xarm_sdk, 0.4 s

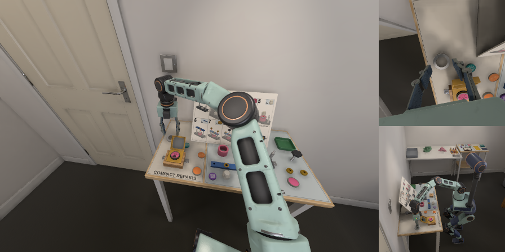R 471 452 58, 0 0 -100, 30 -95 0, 65. Base. Camera 0 164 551, 72 27 -64, 34 -94 0
arm.set_servo_cartesian([470.8, 451.5, 58.3, -179.9, 0.2, 17.6])
arm.set_gripper_position(398)
base.move(0.0, 0.0, 0.0)

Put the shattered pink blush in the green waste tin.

arm.set_servo_cartesian([436.8, 428.8, 116.1, -179.9, 0.2, 17.7])
arm.set_gripper_position(319)
